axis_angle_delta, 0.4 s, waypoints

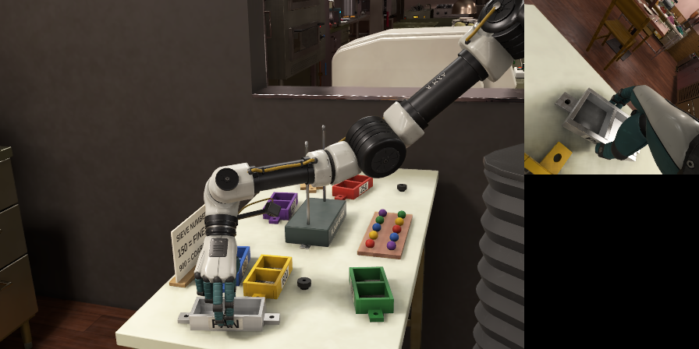R 535 -382 788, 0 0 -100, 60 80 0, 68, tips 15 5 124, 24 89 125, 6 89 125, -10 40 66, -21 39 59. Base. Camera 981 518 1375, -49 -82 -31, -85 52 -5

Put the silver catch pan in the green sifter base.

position: 0.0 0.0 0.4; rotation: 0.58 -0.40 -0.71 0.4; gripper: 5.1; thumb: 0.2 3.8 -0.6; index: -0.1 -2.0 -0.1; middle: -0.1 -1.9 -0.3; ring: 0.0 0.0 -0.4; little: 0.1 0.1 -0.4
base: 0.0 0.0 0.0
